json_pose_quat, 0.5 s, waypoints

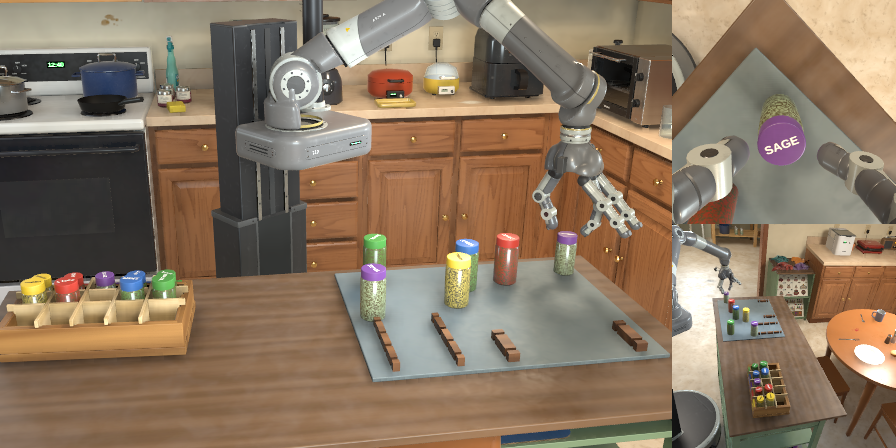R 658 243 122, 5 0 -100, 99 13 5, 50, tips 0 -38 176, 30 125 157, 0 35 178, -30 125 156. Base. Camera 1414 -1100 660, -69 63 -35, 67 74 0
{"arm": {"position": [0.658, 0.243, 0.122], "rotation": [0.016, 0.658, 0.753, 0.016], "gripper": 0.050, "thumb": [0.000, -0.038, 0.176], "index": [0.030, 0.125, 0.157], "middle": [0.000, 0.035, 0.178], "ring": [-0.030, 0.125, 0.156]}, "base": [0.000, 0.000, 0.000]}

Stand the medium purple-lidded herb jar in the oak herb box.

{"arm": {"position": [0.658, 0.242, 0.100], "rotation": [0.019, 0.658, 0.752, 0.019], "gripper": 0.048, "thumb": [0.000, -0.035, 0.176], "middle": [0.000, 0.033, 0.178], "ring": [-0.030, 0.125, 0.157]}}
